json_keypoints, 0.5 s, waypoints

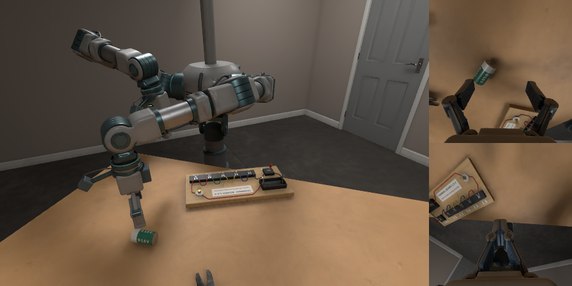R 378 -39 178, -7 16 -99, 0 -99 -16, 0. L 624 8 68, 0 1 -100, -76 -65 -1, 96. Base. Camera 967 354 477, -84 -32 -44, -34 94 -4
{"right": {"points": [387.1, -57.3, 296.1, 378.2, -28.8, 179.4, 378.1, -48.6, 176.3]}, "left": {"points": [624.1, 6.9, 188.0, 580.0, -29.3, 67.6, 668.0, 46.3, 68.4]}, "base": [0.0, 0.0, 0.000]}

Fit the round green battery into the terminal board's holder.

{"right": {"points": [387.1, -55.2, 296.2, 378.4, -26.9, 179.4, 378.3, -46.9, 176.3]}, "left": {"points": [623.2, 9.1, 188.1, 578.9, -27.6, 67.9, 666.9, 47.9, 68.4]}, "base": [0.0, -1.1, 0.000]}
